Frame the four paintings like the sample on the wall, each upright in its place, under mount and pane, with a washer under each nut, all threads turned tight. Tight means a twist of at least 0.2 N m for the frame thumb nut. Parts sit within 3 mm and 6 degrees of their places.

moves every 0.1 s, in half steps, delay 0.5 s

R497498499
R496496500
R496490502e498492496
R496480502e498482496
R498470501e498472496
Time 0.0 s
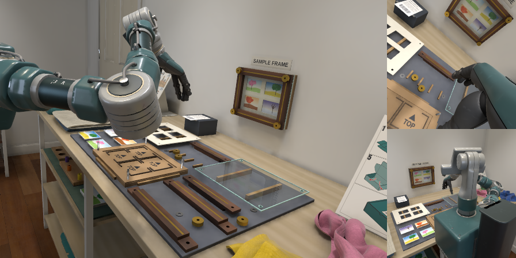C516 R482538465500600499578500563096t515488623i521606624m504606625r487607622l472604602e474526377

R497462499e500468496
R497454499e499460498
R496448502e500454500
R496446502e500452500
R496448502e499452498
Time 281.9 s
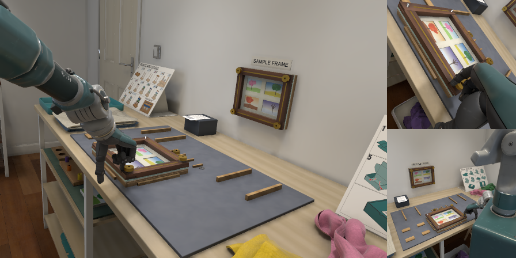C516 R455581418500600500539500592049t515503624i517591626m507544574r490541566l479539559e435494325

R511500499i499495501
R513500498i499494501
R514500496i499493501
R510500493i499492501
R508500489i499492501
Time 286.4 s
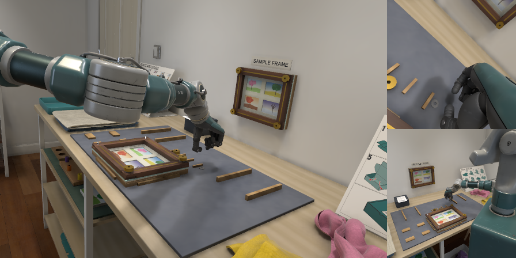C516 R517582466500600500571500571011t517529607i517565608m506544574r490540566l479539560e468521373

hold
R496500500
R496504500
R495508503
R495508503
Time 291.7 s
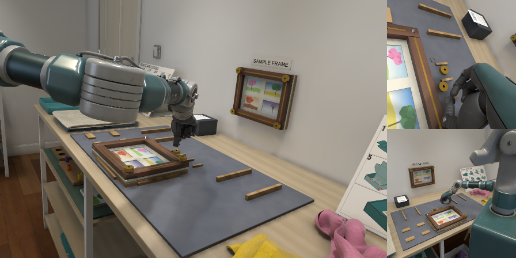C516 R493578470500600500508500600005t517532607i518559608m506545564r490542557l478542552e467519369

R433498508500444500500
R433500508500444500500
R435498507500444500500
R435498507500444500500
R434500505499444498500
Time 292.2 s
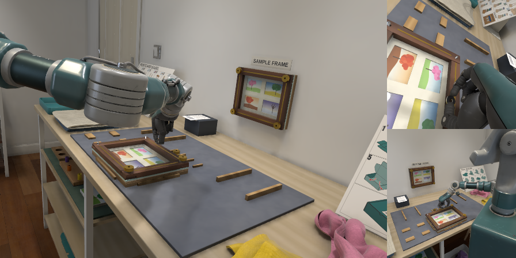C516 R476579472500600500459500591005t517532607i518559608m506545564r490542557l478542552e468522373

R432500506499444498500
R433498508500444500500
R435498507500444500500
R435500507500444500500e496510557
R432500506500446500500
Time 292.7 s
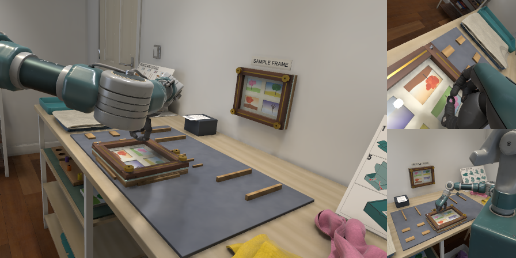C516 R460579474500600500420500561005t517532607i518559608m506545564r490542557l478542552e469526383

R433498508500446500500
R434500505499444498500
R438500505499448498500
R445500506500454500500
R460498504498468501500
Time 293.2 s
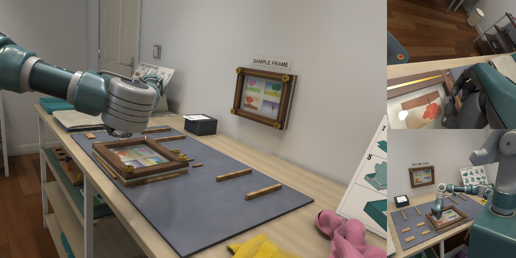C516 R443579476500600500401500515005t517532607i518559608m506545564r490542557l478542552e469530396

R479498501500484500500
R493498499500496500500
hold
R499500498
hold
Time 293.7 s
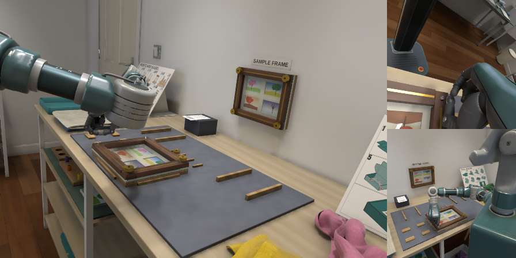C516 R428579478500600501405500469005t517532607i518559608m506545564r490542557l478542552e466534411

hold
R502510495
R507522488t500504497i500496499
R507526486
R504520489
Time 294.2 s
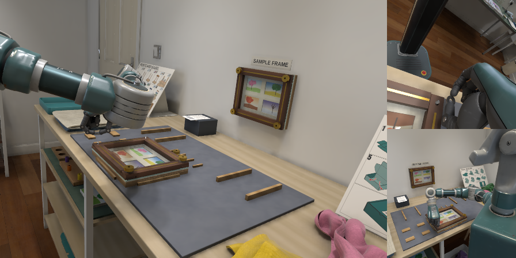C516 R425579478500600500408500462005t517532607i518559608m506545564r490542557l478542552e465534414

R500512496
hold
hold
hold
hold
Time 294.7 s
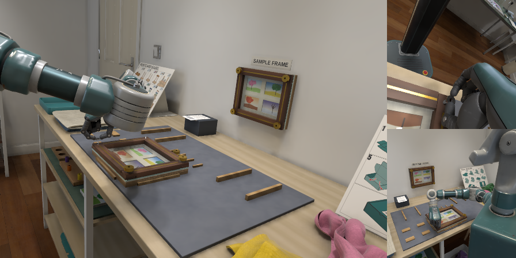C516 R427583476500600500408500462004t517533606i518560609m506545564r490542557l478542552e465535412

hold
R497498499
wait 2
Rt500502499i501495497
R497500499
R496504500
R496506500
R497508499
R497508499
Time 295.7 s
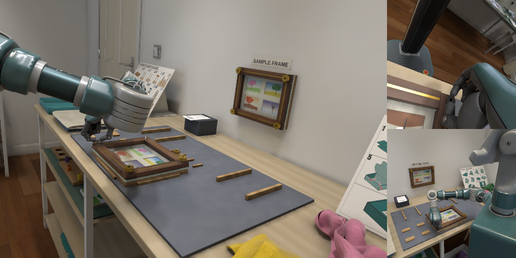C516 R427584476500600500408500462004t518533606i518560609m506545564r490542557l478542552e465536411

R497508499
R497506499
R497506499
hold
hold
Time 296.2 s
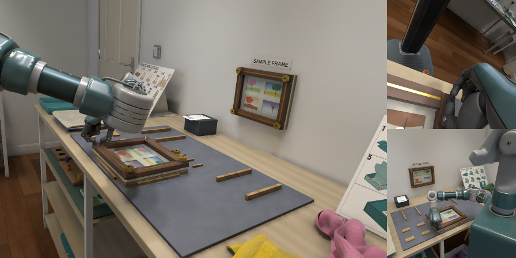C516 R427585476500600500407500462005t518532607i518560608m506545564r490542557l478542552e465536411

hold
hold
hold
hold
hold
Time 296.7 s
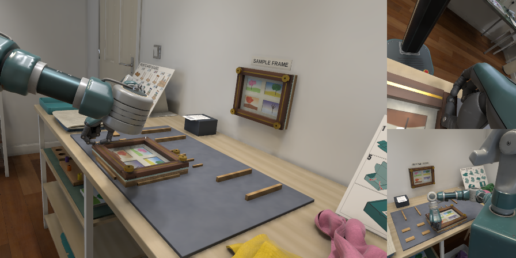C516 R427587476500600500408500462005t518532607i518560608m506545564r490542557l478542552e465537411

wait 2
R497498499i501497499
R497496499t500501500i500499500
Rt500499500i500501500
R497496499t500498500i500502500
R497496499t500497500i500503500
R497492499t500493500i499507500m500499504r500500502l500498502
R497474499t499493501i498509500m500499507r500500504l500499503
R502458499500502500500t499495500m500499507r500499504l500500504
R523452502500512500500m500500505r500500504l500500503
R554458506500524500500m500500503r500500502
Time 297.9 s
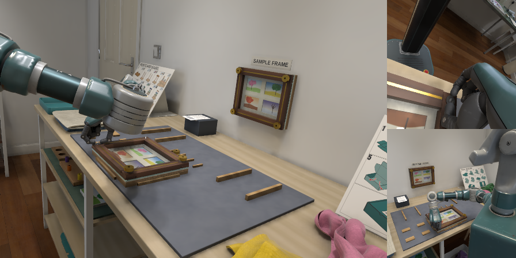C516 R427586476500600500407500462006t518531607i518560608m506545564r490542557l478542552e465537411

R584472509500538500500i500500499m500500502r500500502l500500502
R601488512500548500500r500500502
R611498514500552500500l501500501
R611500514500552500500r500499501
R611500514500552500500r500499501l501499501e506484484
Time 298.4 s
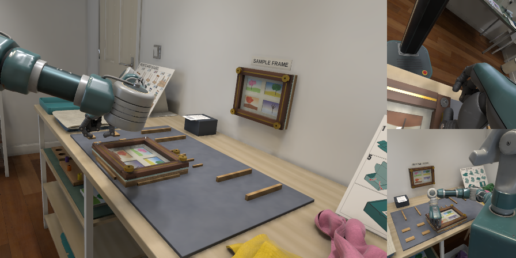C516 R429579476500600500406500465018t517524607i517570608m506543572r490542562l478541556e466534411

R611498514501550497500
R611496514501552497500r500499501
R611498514499552498500
R611500514500552500500
R604506515502548499500
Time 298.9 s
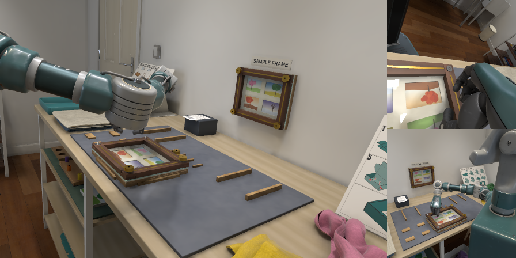C516 R454576479499600500400499505018t517523607i517570607m506543574r490542565l478540558e468531403

R580530511501538497500
R550556507499524498500
R521564503499512498500
R505552502
R497528499
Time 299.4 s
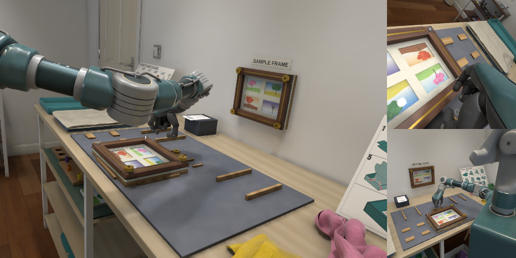C516 R484576483499600500413500549018t517523607i517570607m506543574r490540566l479539559e468528404

hold
hold
hold
R495500498
R494504496
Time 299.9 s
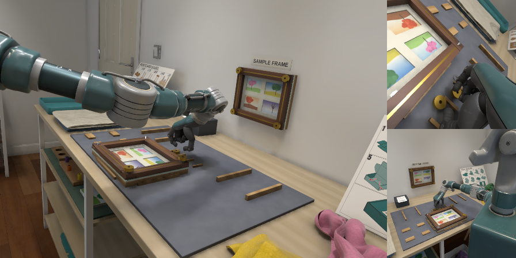C516 R497588484500600500424500565018t517523607i517570607m506543574r490540566l479539559e467532409

R493506494
R493506494
R493506494
R493506494
R493508494
R494508496
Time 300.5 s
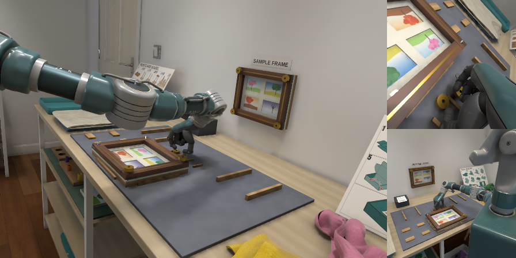C516 R496590484500600500424500565018t517523607i517570607m506543574r490540566l479539559e466533409

R495508498e500498504
R496506500
R497506499
R497508499
R497508499
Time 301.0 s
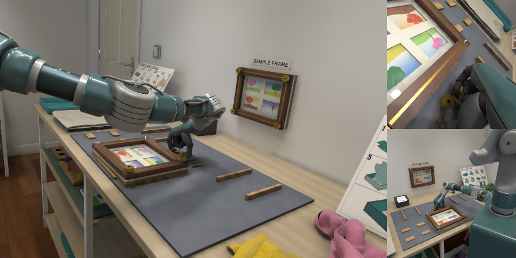C516 R496592483500600500424500565018t517523607i517570607m506543574r490540566l479539559e467534407

R497508499
R497498499
hold
hold
hold
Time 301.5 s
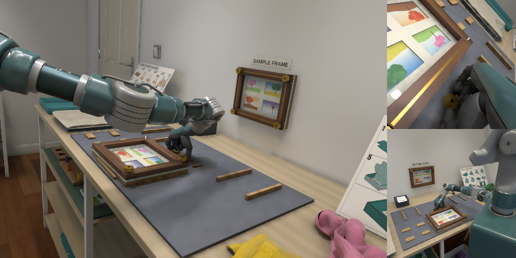C516 R495594483500600500424500565018t517523607i517570607m506543574r490540566l479539559e466534408

hold
hold
Rt501501500i500499501
Rt501505500i501495501
hold
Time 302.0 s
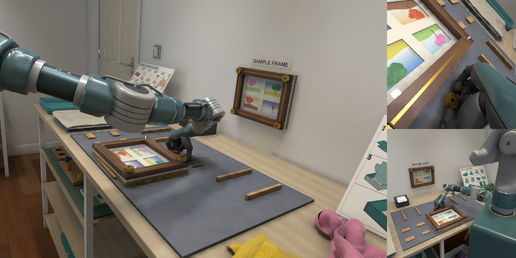C516 R496595483500600500424500565018t517523607i517570607m506543574r490540566l479539559e466534408

Ri500494500
Ri500494500
Rt499498499i500498499
Rt500501498i501497497m500500498r500500498l500500499
Rt500505497i501495496m500500497r500500497l501500497
Ri501496498m500500497
Rt500505499m500500497r500500497l501501497
Rt500502499i500496499m500500497r500500497
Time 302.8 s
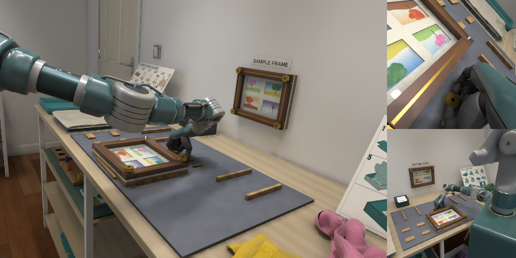C516 R496595483500600500424500565011t517527607i517564609m506543574r490540566l479539559e466534408

Rm500500497l500500498
Rm500500497r500501498l500500498
Rt500501499m500501498r500501498
R495492498
R495482498
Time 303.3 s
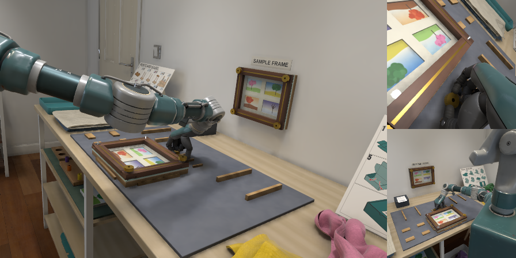C516 R496595483500600500424500565011t517528606i518565608m506543570r490540563l479540556e466534408

R497470499
R497462499
R496444497
R492426497500498500500
R467430496500486500500
